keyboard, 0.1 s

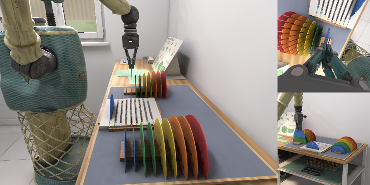R -40 190 848, 0 100 0, -100 0 -6, 2. Camera 364, 0 38 93, 100 1 0

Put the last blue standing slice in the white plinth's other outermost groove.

> d7 r12 s19 x2
